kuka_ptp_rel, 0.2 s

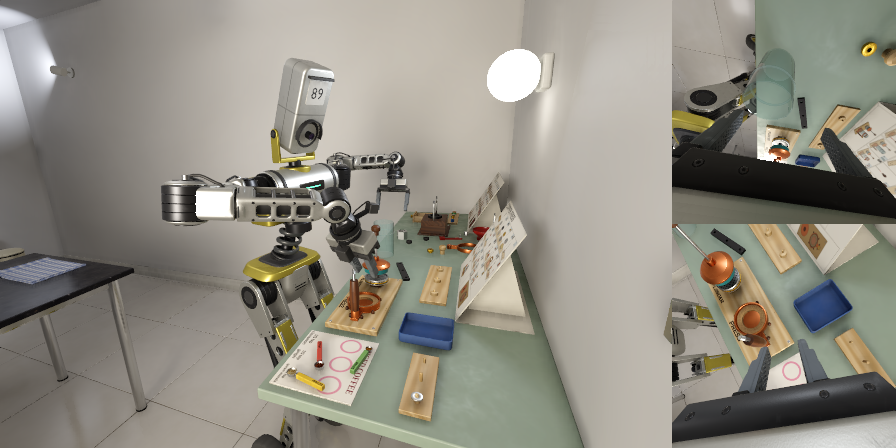R joints 108 61 -109 113 -63 60 -42, 409 -161 996, 3 50 -86, 100 -7 0, 39. L joints 84 132 -79 124 -59 91 -84, 166 431 1011, 9 -39 -91, 98 22 0, 109. Torso joints 406. Base. Camera 818 -798 1314, -59 76 -26, 80 60 -5

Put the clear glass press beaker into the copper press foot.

R: PTP_REL {A1 1.16, A2 -0.43, A3 -3.93, A4 -6.03, A5 -2.94, A6 -4.09, A7 7.61}
R: GRIP(41.5)
L: PTP_REL {A1 2.49, A2 1.44, A3 -3.28, A4 1.79, A5 2.23, A6 3.62, A7 -7.75}
SET_torso({t1 4.4})
